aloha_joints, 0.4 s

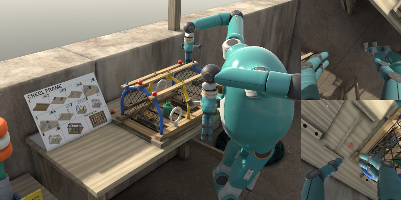R joints 88 129 -83 126 108 -80 -72, 249 -480 214, -1 1 -100, 6 100 1, 42, tips 0 -30 146, 12 29 147, -12 29 147. L joints 85 122 -65 130 -66 88 -69, 269 414 264, 0 1 -100, -16 -99 -1, 110, tips 0 65 145, 12 -63 146, -12 -63 147. Torso joints 476. Base. Camera 491 1551 955, 0 -90 -44, -100 0 0
[1.486, 2.132, -1.136, 2.274, -1.149, 1.536, -1.205, 0.88, 0.000, 0.065, 0.145, 0.012, -0.063, 0.146, -0.012, -0.063, 0.147, 1.534, 2.250, -1.454, 2.200, 1.891, -1.398, -1.252, 0.33, 0.000, -0.030, 0.146, 0.012, 0.029, 0.147, -0.012, 0.029, 0.147, 0.476, 0.000, 0.000, 0.000]

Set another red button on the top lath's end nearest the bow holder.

[1.487, 2.134, -1.134, 2.274, -1.148, 1.537, -1.205, 0.87, 0.000, 0.065, 0.146, 0.012, -0.063, 0.146, -0.012, -0.063, 0.146, 1.371, 2.122, -1.685, 2.220, 1.665, -1.032, -1.170, 0.33, 0.000, -0.030, 0.145, 0.012, 0.028, 0.147, -0.012, 0.029, 0.147, 0.476, 0.000, 0.000, 0.000]
